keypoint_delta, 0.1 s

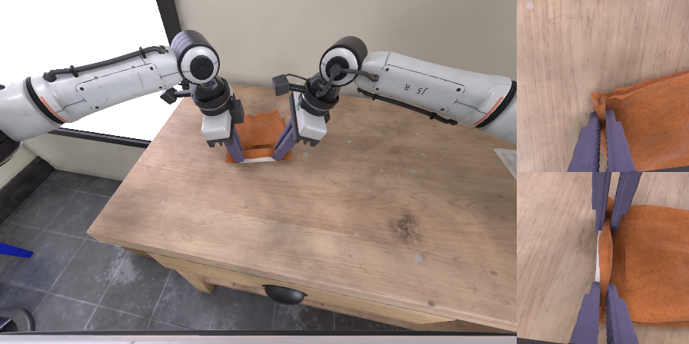R 51 407 383, -33 94 11, -1 -12 99, 9. L -50 407 375, 18 98 12, -1 -12 99, 8. Base. Head 0 52. Camera 590, 0 79 62, 100 0 0

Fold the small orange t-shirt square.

R499488507502501499502503490 L501490507498501492499499501 E500500
